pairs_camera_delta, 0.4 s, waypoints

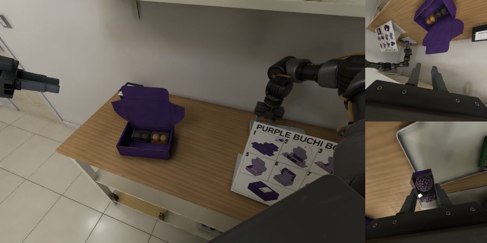R 375 30 776, -7 81 58, 92 27 -27, 45. L -356 -100 448, 74 7 67, -48 -63 61, 28. Base. Head -24 46. Camera 673, 0 -70 -72

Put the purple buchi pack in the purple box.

R: position x=-143 y=+15 z=-29 rotation rx=-0.3 ry=+11.4 rz=+12.5 grip=-3 | L: position x=+0 y=+0 z=+1 | base forward=+0 left=+0 turn_left=+0.0 | head pan=+0.2 tilt=+0.0
